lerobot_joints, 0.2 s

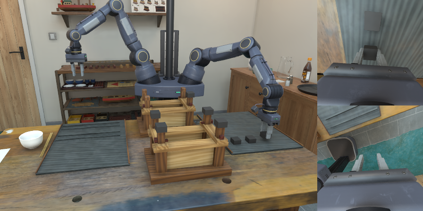R joints 58 6 2 99 -13 59 -51, 248 -552 281, 0 0 -100, -1 -100 0, 40. L joints 39 62 16 59 -39 55 -89, 547 478 43, 0 0 -100, -98 -20 0, 37. Torso joints 567. Base. Camera 1590 -26 562, -94 -3 -34, -3 100 0
{"right_j1.pos": 58.1, "right_j2.pos": 5.7, "right_j3.pos": 1.8, "right_j4.pos": 98.9, "right_j5.pos": -12.6, "right_j6.pos": 59.0, "right_j7.pos": -51.1, "right_grip.pos": 37, "left_j1.pos": 38.6, "left_j2.pos": 61.8, "left_j3.pos": 16.4, "left_j4.pos": 59.2, "left_j5.pos": -39.4, "left_j6.pos": 55.2, "left_j7.pos": -88.5, "left_grip.pos": 34, "t1.pos": 567.4, "forward.pos": 0.0, "left.pos": 0.0, "turn_left.pos": 0.0}

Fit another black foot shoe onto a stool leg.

{"right_j1.pos": 58.1, "right_j2.pos": 5.7, "right_j3.pos": 1.8, "right_j4.pos": 98.9, "right_j5.pos": -12.6, "right_j6.pos": 59.0, "right_j7.pos": -51.1, "right_grip.pos": 37, "left_j1.pos": 37.6, "left_j2.pos": 55.9, "left_j3.pos": 16.8, "left_j4.pos": 64.1, "left_j5.pos": -38.4, "left_j6.pos": 56.9, "left_j7.pos": -87.0, "left_grip.pos": 0, "t1.pos": 567.4, "forward.pos": 0.0, "left.pos": 0.1, "turn_left.pos": 0.0}
